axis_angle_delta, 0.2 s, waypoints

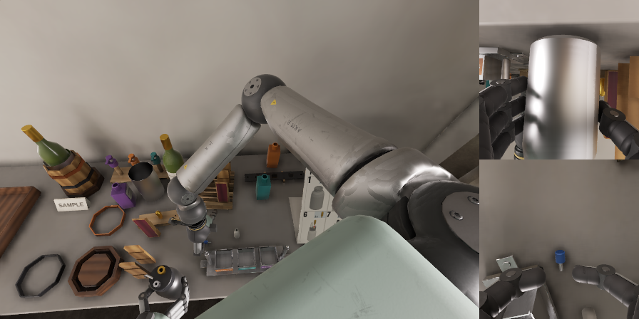R 402 -54 38, 0 -1 -100, 80 -60 0, 24, tips 0 -22 129, 23 99 132, 0 20 130, -23 101 131. L 314 85 74, 73 -56 -40, 61 79 1, 67, tips 0 45 145, 23 -39 147, 0 -39 146, -23 -37 146. Base. Head -30 50. Camera 121 -37 780, 55 -32 -77, -50 -87 0

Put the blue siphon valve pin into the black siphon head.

right position: 0.0 0.0 -0.2; gripper: 2.5; thumb: 0.0 0.0 0.0; index: 0.0 0.4 -0.4; middle: 0.0 0.0 0.0; ring: 0.0 0.3 -0.3
left position: 0.0 0.0 0.1; gripper: 5.2; thumb: 0.0 -3.1 -0.5; index: 0.0 1.7 -0.3; middle: 0.0 1.7 -0.2; ring: 0.0 1.5 -0.2
base: 0.0 0.0 0.0
